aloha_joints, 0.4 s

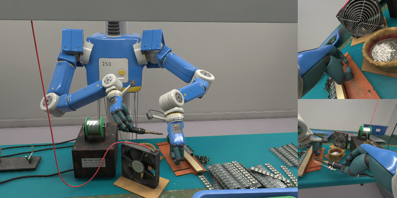R joints 43 17 -51 115 -1 -86 101, 546 102 63, 33 54 -77, 93 -35 15, 10, tips 16 33 125, 21 55 125, 5 61 126. L joints 49 54 -46 90 35 -64 55, 701 265 2, 12 2 -99, -98 -15 -13, 5, tips 17 -32 106, 18 -62 108, 6 -43 74. Torso joints 457. Base. Camera 1410 141 503, -94 4 -35, 4 100 2
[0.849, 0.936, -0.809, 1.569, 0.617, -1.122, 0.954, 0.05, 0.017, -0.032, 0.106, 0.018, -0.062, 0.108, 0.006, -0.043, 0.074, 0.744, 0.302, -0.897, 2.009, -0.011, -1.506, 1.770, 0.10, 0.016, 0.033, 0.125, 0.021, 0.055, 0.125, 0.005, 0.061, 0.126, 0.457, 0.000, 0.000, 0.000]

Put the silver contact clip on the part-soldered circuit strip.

[0.847, 0.927, -0.811, 1.545, 0.615, -1.105, 0.945, 0.05, 0.017, -0.032, 0.106, 0.018, -0.062, 0.108, 0.006, -0.044, 0.074, 0.744, 0.301, -0.897, 2.007, -0.010, -1.505, 1.770, 0.00, 0.017, 0.052, 0.117, 0.020, 0.046, 0.121, 0.005, 0.052, 0.122, 0.457, 0.000, 0.000, 0.000]
